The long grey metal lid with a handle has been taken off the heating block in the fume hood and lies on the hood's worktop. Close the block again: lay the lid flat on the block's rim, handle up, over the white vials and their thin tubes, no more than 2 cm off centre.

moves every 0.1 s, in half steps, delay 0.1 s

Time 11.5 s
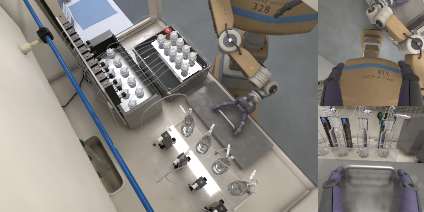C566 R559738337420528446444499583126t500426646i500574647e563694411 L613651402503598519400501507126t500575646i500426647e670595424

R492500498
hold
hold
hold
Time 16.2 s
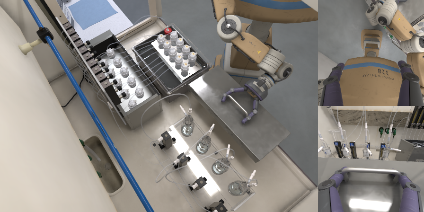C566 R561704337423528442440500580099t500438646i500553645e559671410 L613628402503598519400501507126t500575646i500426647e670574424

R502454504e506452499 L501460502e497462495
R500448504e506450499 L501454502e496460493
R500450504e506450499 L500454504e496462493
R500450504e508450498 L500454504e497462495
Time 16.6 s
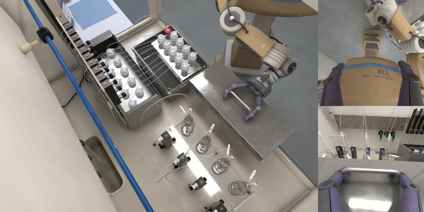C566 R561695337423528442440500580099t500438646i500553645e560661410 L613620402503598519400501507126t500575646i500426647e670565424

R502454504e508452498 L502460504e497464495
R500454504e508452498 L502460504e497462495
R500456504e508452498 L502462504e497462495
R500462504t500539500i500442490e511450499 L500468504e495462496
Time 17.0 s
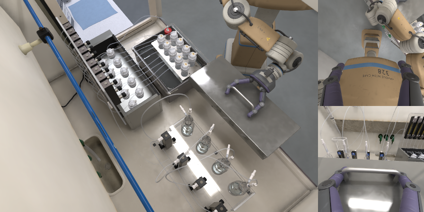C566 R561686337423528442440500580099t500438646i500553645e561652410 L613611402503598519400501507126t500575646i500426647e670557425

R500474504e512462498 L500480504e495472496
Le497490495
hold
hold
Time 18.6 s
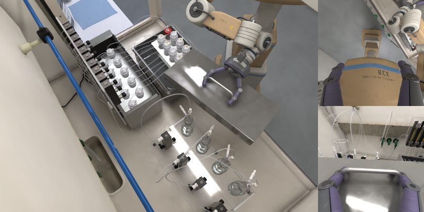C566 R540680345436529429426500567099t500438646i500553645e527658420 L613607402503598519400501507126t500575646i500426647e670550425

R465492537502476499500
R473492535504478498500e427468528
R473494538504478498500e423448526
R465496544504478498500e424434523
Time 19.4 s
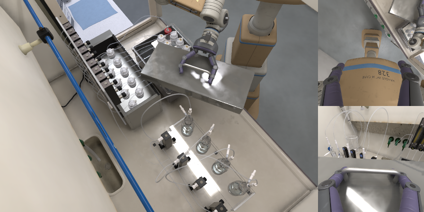C566 R520680364462532413408500540099t500438646i500553645e493640436 L612606402503598519400501507126t500575646i500426647e670550425

R426484556505520497500e453484578
R425476554505524497500e457484585
R430470547505524497500t500538500i500441489e464482585 Le498510496
R433466541504524498500e470476582
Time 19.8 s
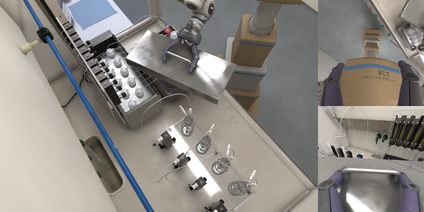C566 R504678377452536420414500551099t500438646i500553645e484636452 L612606402503598520400501507126t500575646i500426647e670550425

R433470532504524498500e477478571
R430474522504522498500e486476558 Le495510496
R421484506504522498500e489482547
R417494495504522498500e496496530 Le496510493
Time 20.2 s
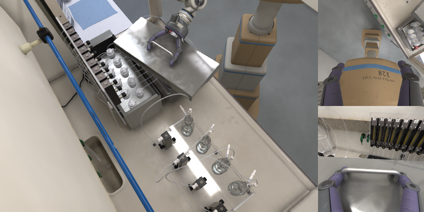C566 R487673384439539431425500566099t500438646i500553645e479631468 L613606402503598519400501507126t500575646i500426647e670550425

R414502483502522499500e499510512
R408512482500520500500e501518497
R415518494497516499500e499494494 Le495504496
R424524514499512498500
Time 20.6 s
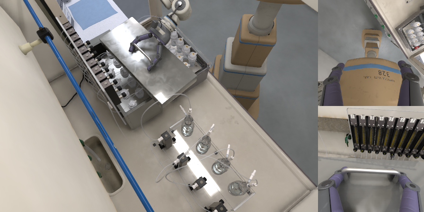C566 R468675380429540442436499577099t500438646i500553645e479632472 L612606402503598519400501507126t500575646i500426647e670549425

R431528537501510497500
R447528545502506499500
R456522536500504500500
R456516519
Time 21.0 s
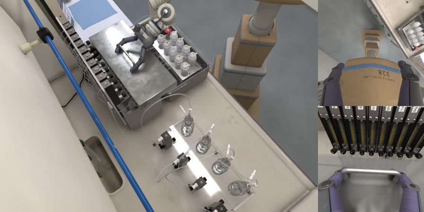C566 R452681385425540447442500581099t500437646i500553645e478627475 L612606402503598519400501507126t500575646i500426647e670550425

R462508500
R467504489
R474500485
R479500486
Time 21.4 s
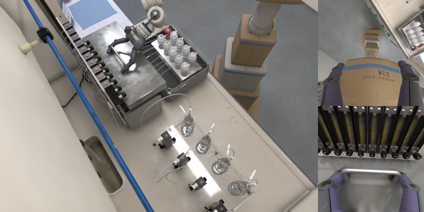C566 R443684386425540448443499582099t500438646i500553645e478628475 L612606402503598519400501507126t500575646i500426647e670550425

R484504488
R487508493
R494510497e501506481
R499508498
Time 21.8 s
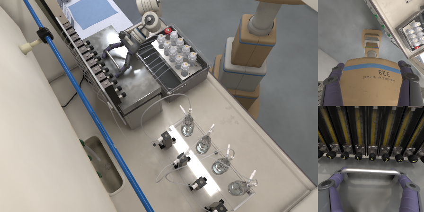C566 R438687382425540448443500582099t500438646i500553645e478630473 L612606402503598519400501507126t500575646i500426647e670550425

R499506498
R501508502
hold
hold
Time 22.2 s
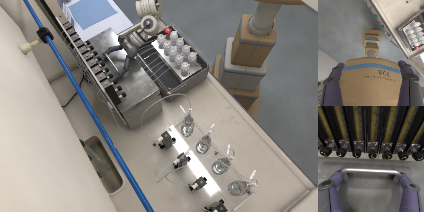C566 R436690382424540448443499582099t500438646i500553645e478631471 L613606402503598519400501507126t500575646i500426647e671551425

hold
hold
R504500503498500501500t500519502i500468500
Rt500499500i500499501
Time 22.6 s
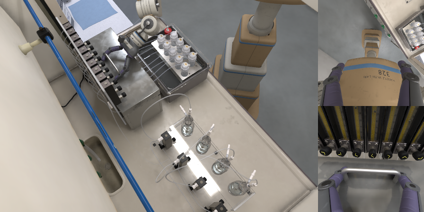C566 R436690382424540448443499582099t500437646i500553645e478631471 L613606402503598519400501507126t500575646i500426647e670551425

Rt500498500i500501501
Rt500498501i500502501
Rt500494501i500511501
Rt500492501i500520500
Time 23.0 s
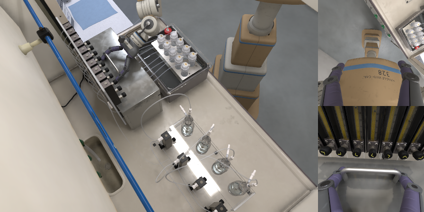C566 R436691382424539448443499582111t500431645i500559646e478631470 L613606402503598519400501507126t500575646i500426647e670551425

Ri500520499
Rt500495499i500509499
Rt500499500i500498501
Rt500501500
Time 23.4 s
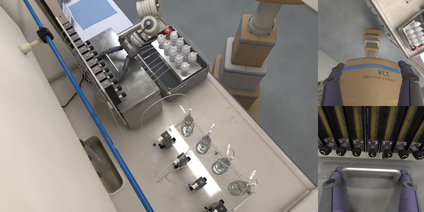C566 R437691382424539448443500582126t500424646i500578646e478631470 L613606402503598519400501507126t500575646i500426647e670551425

R506494503i500497501
R513490507
R521484514t500501500i500499500
R530478522
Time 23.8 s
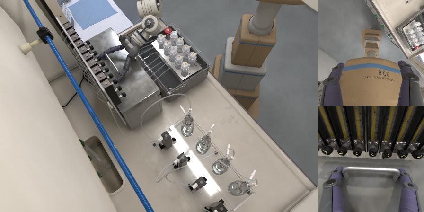C566 R438690382424539448443500582126t500425646i500575647e478631471 L613606402503598519400501507126t500575646i500426647e670551425

R541472525
R550466521
R560462510
R569464497
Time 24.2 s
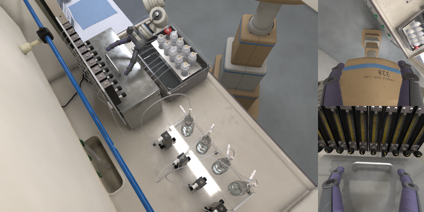C566 R447684387424539447443500582126t500426646i500574647e478628475 L613606402503598519400501507126t500575646i500426647e670551425

R572466481
R569472472500500500500
R549482478
Re507526487
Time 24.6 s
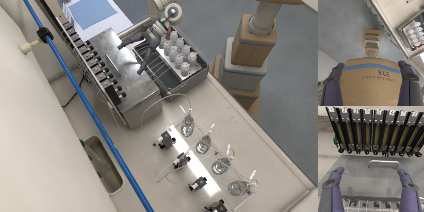C566 R461678382425539447443500582126t500426646i500574647e478630471 L613606402503598519400501507126t500575646i500426647e670551424

R505494502
hold
hold
hold
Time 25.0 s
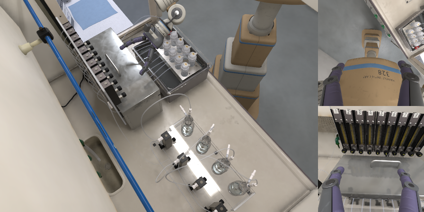C566 R462678382425539447443500582126t500426646i500574647e479634470 L612606402503598519400501507126t500575646i500426647e670551425

hold
hold
R505496502
hold
R505494502
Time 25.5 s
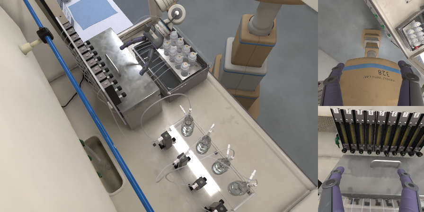C566 R462678382425539448443500582126t500426646i500574647e479634470 L613606402503598519400501507126t500575646i500426647e670551425

hold
hold
hold
hold
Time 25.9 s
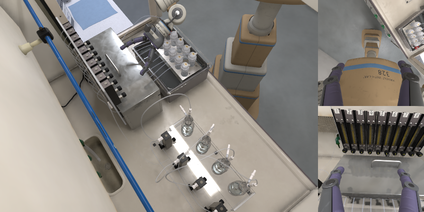C566 R463678382425539447443500582126t500426646i500574647e479634470 L613606402503598519400501507126t500575646i500426647e670551425

hold
hold
hold
hold
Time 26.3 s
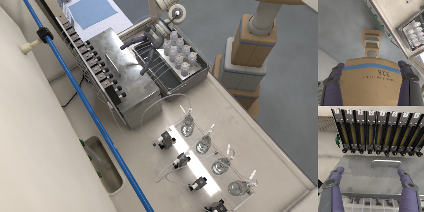C566 R463678382425539447443500582126t500426646i500574647e479634470 L613606402503598519400501507126t500575646i500426647e670551425

hold
hold
hold
hold
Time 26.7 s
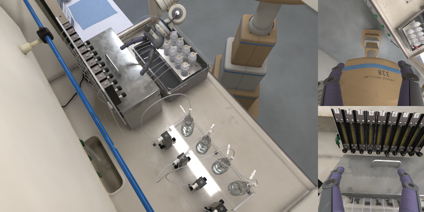C566 R463678382425539448443500582126t500426646i500574647e479634470 L613606402503598519400501507126t500575646i500426647e670551425

done
